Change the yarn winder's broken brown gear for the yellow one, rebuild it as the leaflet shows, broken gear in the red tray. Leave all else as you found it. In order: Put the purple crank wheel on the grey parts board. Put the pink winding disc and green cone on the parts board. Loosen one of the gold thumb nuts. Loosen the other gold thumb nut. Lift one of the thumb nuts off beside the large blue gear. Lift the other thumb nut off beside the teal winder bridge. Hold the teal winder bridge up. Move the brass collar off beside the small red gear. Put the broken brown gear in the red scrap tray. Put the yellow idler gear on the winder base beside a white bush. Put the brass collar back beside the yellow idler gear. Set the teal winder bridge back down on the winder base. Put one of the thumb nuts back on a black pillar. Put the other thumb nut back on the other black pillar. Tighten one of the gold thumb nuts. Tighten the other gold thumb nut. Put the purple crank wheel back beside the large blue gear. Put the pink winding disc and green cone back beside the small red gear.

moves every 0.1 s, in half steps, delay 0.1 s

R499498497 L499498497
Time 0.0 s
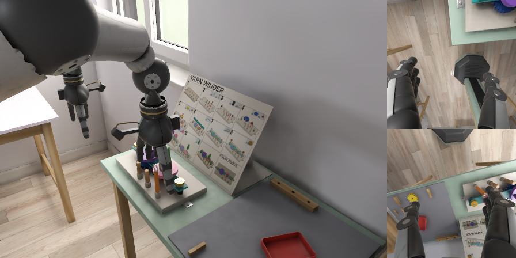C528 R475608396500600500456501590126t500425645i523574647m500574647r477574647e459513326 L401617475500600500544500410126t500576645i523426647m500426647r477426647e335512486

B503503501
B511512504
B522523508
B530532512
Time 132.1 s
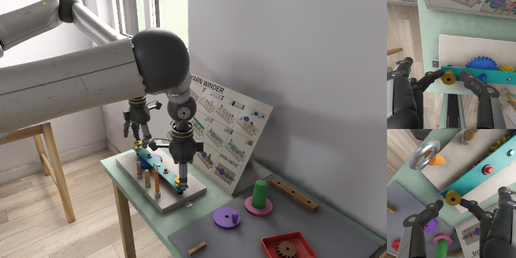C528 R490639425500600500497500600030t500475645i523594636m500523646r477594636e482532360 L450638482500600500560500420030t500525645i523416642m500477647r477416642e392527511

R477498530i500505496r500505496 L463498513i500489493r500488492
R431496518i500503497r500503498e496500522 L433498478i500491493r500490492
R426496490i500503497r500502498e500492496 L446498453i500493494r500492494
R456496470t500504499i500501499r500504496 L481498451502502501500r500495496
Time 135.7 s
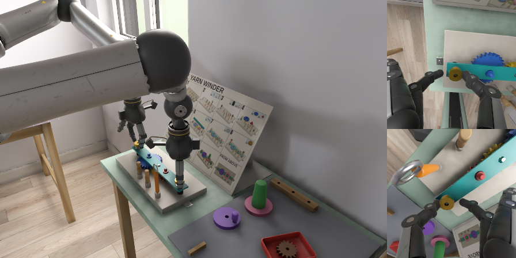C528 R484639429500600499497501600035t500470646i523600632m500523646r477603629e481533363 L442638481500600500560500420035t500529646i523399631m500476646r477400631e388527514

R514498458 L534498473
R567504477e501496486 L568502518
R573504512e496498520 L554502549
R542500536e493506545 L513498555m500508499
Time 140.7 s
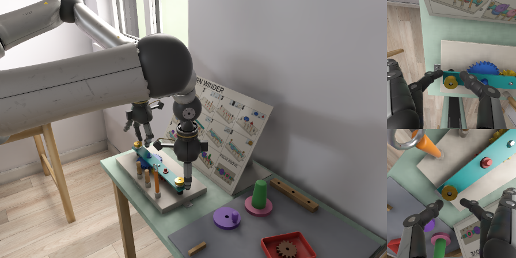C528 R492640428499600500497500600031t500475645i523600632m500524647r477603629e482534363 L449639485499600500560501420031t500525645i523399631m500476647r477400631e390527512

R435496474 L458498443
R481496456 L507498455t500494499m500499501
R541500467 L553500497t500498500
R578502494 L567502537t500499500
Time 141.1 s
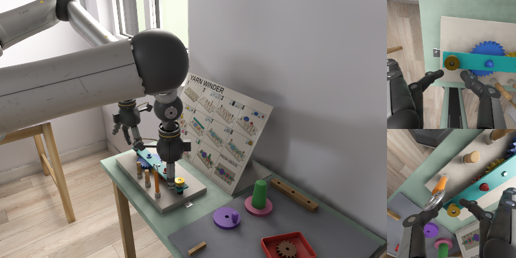C528 R481638424501600500497500600031t500474645i523600632m500523647r477603629e482533359 L442638476500600501560500420032t500526645i523399631m500477646r477400631e390527512

R561502524 L535500553m500503499
R515502543m500492498 L487500544m500507498
R454496534m500498499 L443496503
R419492504e496496509 L429494461m500501500e480492513
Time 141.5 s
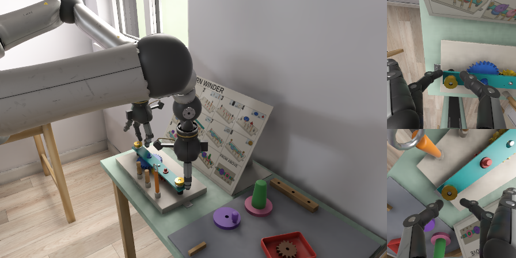C528 R492640428499600500497500600031t500475645i523600632m500524647r477603629e482534363 L449639485499600500560501420032t500525645i523399631m500476647r477400631e390528512

R435494474e502494484 L458498443e510496491
R483496457t500506498e506496464 L509498456t500494499
R541502467t500502499 L553500497t500498499
R578504494 L567502537
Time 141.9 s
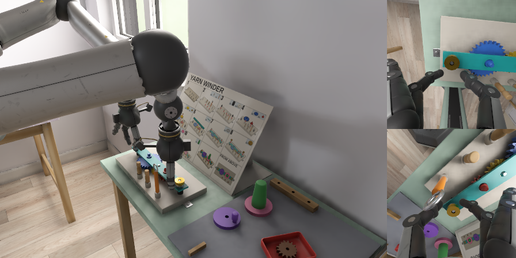C528 R481638424501600500497500600031t500474645i523600632m500523646r477603629e482533359 L442638476500600501560500420032t500526645i523399631m500477646r477400631e390526512

R561502524 L537500553
R520500542m500492499 L492498546m500507499
R496496533m500498500 L476496527m500502499
L484496507
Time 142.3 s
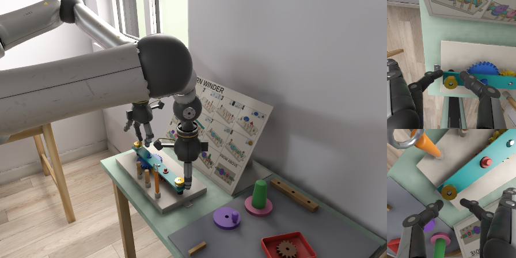C528 R492640429499600500497500600031t500475645i523600632m500524646r477603629e482534363 L449639486499600500560501420031t500525645i523399631m500476647r477400631e390527512

hold
L501498498m500499500
hold
hold
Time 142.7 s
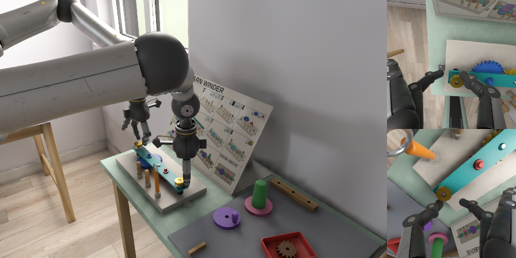C528 R491639430500600500497500600030t500475645i523600632m500523647r477603629e481534364 L447638487500600500560500420031t500525645i523399631m500477646r477400631e389527513

R455498499 L464498473
R419498492e500494496 L437498447
R433496473 L456500442
R480494458t500506499 L506498457t500495500
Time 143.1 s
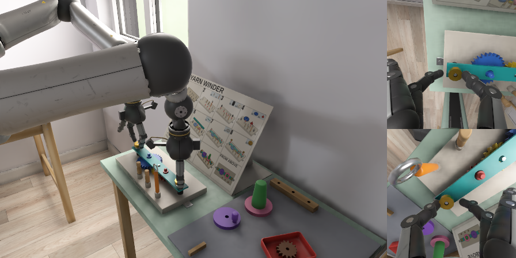C528 R484640429500600500497500600035t500470646i523600632m500523647r477603629e482533363 L442638481500600500560500420035t500529645i523399631m500476646r477400631e387527514

R539500468t500503500 L551500497t500498500e540504469
R578504494t500501500 L567502537e529504477
R562502523 L537500553
R513500542m500493498 L487500544m500507499
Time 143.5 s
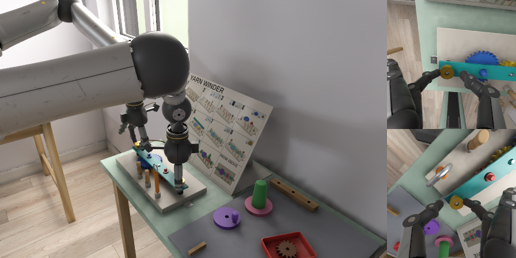C528 R489639424500600500496500600037t500475645i523600632m500530648r477603629e482533358 L448638480500600501560501420037t500525645i523399631m500471647r477400631e393527510

R453496533m500498499 L443496503m500503500
R418494506m500499500 L429494461m500501500
R435494474 L458498443
R484496455t500507499e505494465 L507500455t500494499
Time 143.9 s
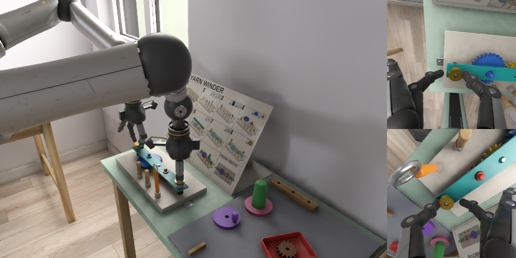C528 R484639429500600500497500600036t500469646i523600632m500523646r477603629e482534363 L442638481500600500560500420035t500530646i523399630m500477646r477400631e387526514

R542500465t500503499 L553500495t500498499
R578502494t500501500 L569500538t500499500
R559504524 L535500553
R513502542m500492498 L486500542m500507499
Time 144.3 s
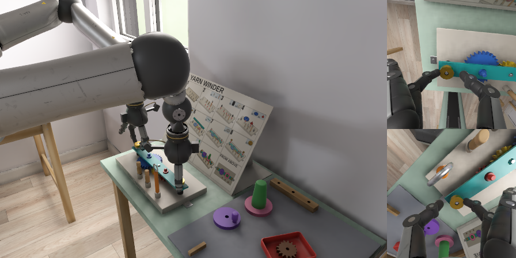C528 R488639424500600500496500600037t500475645i523600632m500530648r477603629e482533358 L448638480500600501560501420036t500525645i523399630m500471647r477400631e393528510

R455496532m500498499 L441496502m500502500e467490523
R418492506 L427494462e477490515
R435494474 L458498443e510498491
R481496456t500506499 L508500454t500494498
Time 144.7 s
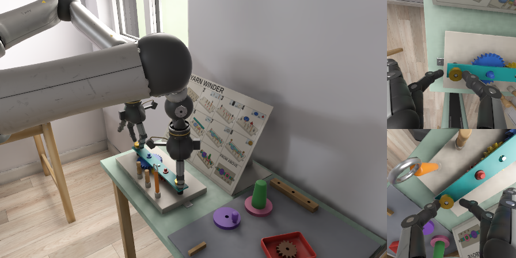C528 R484639429500600499497501600036t500470646i523600632m500523646r477603629e482534363 L442638481500600500560500420036t500530646i523399630m500477647r477400631e388526514

R543500468 L553500497t500498499
R578504494t500501500e500500500 L569502538
R559502524 L537500553
R511500543m500493499 L484498541m500506499
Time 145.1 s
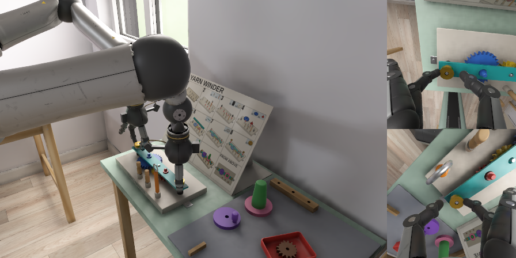C528 R489639424500600500496500600037t500475645i523600632m500530647r477603629e482534358 L449638480500600501560501420036t500525645i523399630m500471648r477400631e393527510

R453496531m500498500 L441496502
R419494504 L429494461m500501500
R435494474t500503499 L458498443
R483496457t500506498 L509498456t500494499
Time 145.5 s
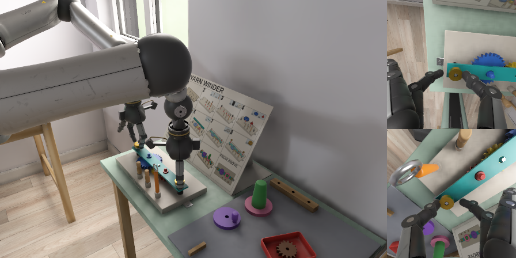C528 R484639429500600499497501600036t500470646i523600632m500524646r477603629e482534363 L442638481500600500560500420035t500530646i523399630m500477647r477399631e387526514

R543502468t500503499e503496475 L553500497t500498500r500497497
R578504492t500501500 L570502536
R559500524 L535500553
R513500542m500492499 L485498543m500507498
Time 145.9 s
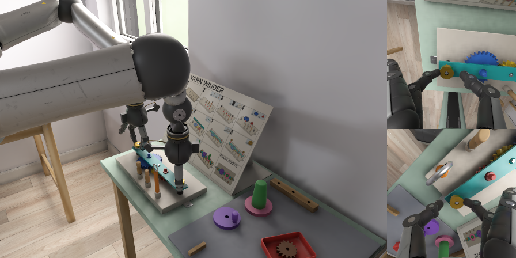C528 R489639424500600500496500600037t500475645i523600632m500530648r477603629e482534358 L449638480500600501560501420037t500525645i523399630m500471648r477399631e393528510

R454496534m500498500 L443496503m500502499e467490523
R417494504 L429496461e480490512
R433494473 L458498443
R483496457t500506499 L509498456t500494499
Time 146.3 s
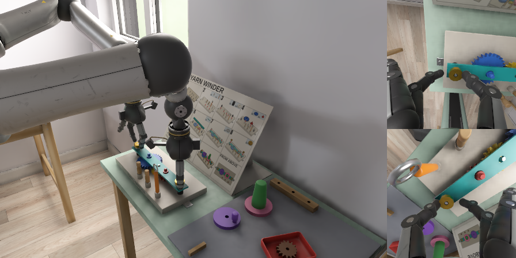C528 R484639429500600499497501600036t500470646i523600632m500523647r477603629e482534363 L442638481500600500560500420035t500530646i523399630m500477646r477400631e388526514

R543500468 L553500495t500497499
R578502492t500501500 L568502535t500499500
R560502522e495502535 L537500553m500503500
R513502542m500493499e490498552 L487498542m500507499
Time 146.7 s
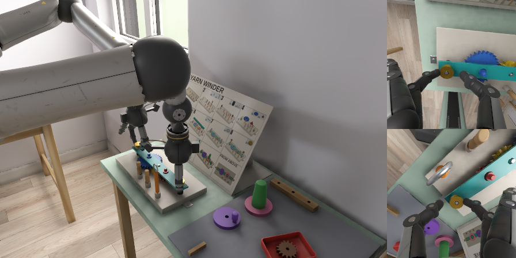C528 R489639424500600500496500600037t500475645i523600632m500530648r477603629e483534358 L448638480499600501560501420037t500525645i523399630m500470647r477400631e393527510

R455496532e493500534 L444496501m500502500
R418492506m500499500 L430496459
R433494473 L458498443
R481496456t500507499 L505498459t500495499
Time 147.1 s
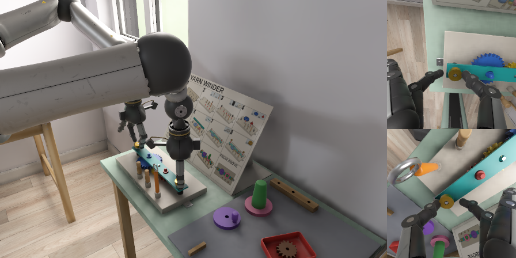C528 R484639429500600499497501600036t500469646i523600632m500523647r477603629e482534363 L442638481500600500560500420035t500529646i523399630m500477647r477400631e388526514

R543500468t500503499 L551500501t500498499
R578504494 L567502537e529504477
R564502523 L539500554
R522502543m500493498 L496498543m500506499
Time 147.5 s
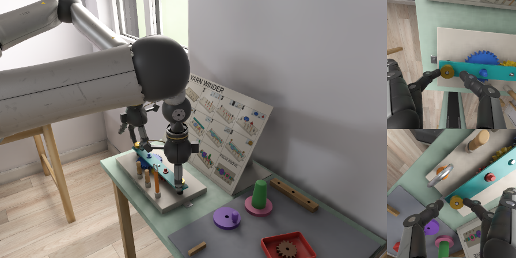C528 R488639424500600500496500600037t500475645i523600632m500530648r477603629e482534358 L448638480500600501560501420036t500525645i523399630m500472648r477400631e393527510

R497496533 L479496526m500502499
Rm500499500
R494496498
Lm500499500
